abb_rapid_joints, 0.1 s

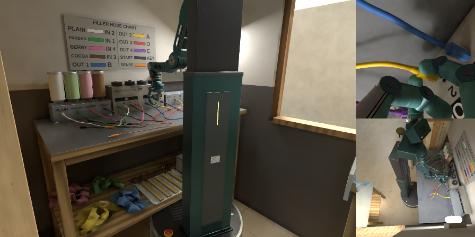R joints -17 15 75 0 -113 -1, 446 112 48, 27 9 -96, 91 29 29, 21, tips 0 29 106, 12 7 150, -11 7 150. Torso joints 792. Base. Camera -889 458 298, 90 -35 -25, -36 -93 1
MoveAbsJ [-17.1,14.9,74.8,-0.4,-113.0,-0.8], vmax, fine, tool0;
g_MoveTo 20.8;
Set_thumb [0.0,29.3,105.9];
Set_index [11.8,6.8,149.7];
Set_middle [-11.5,6.6,149.8];
Set_torso [792.2];
Set_base [0.0,0.0,0.0];

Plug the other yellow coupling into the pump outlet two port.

MoveAbsJ [-17.2,15.6,73.6,-0.3,-112.4,-0.7], vmax, fine, tool0;
g_MoveTo 18.4;
Set_thumb [0.0,29.2,106.0];
Set_index [-9.0,-5.5,134.7];
Set_middle [10.1,-6.1,134.4];
Set_base [0.1,0.0,0.0];
